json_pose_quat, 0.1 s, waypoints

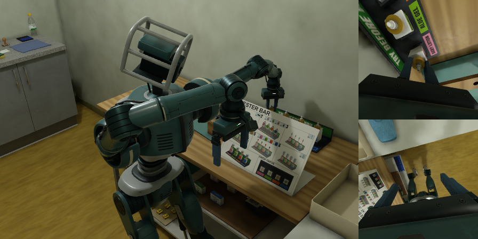R 414 -49 446, 0 0 -100, 0 -100 0, 110. L 7 794 103, 0 1 -100, -65 -76 0, 29. Base. Camera 970 -744 1073, -65 58 -50, 68 73 -4
{"right": {"position": [0.414, -0.049, 0.446], "rotation": [0.000, 1.000, 0.000, 0.000], "gripper": 0.110}, "left": {"position": [0.007, 0.794, 0.103], "rotation": [0.003, -0.939, 0.344, 0.001], "gripper": 0.029}, "base": [0.000, 0.000, 0.000]}

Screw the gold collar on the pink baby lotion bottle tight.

{"right": {"position": [0.413, -0.050, 0.445]}, "left": {"position": [0.006, 0.793, 0.103], "rotation": [0.002, -0.939, 0.343, 0.001], "gripper": 0.001}}
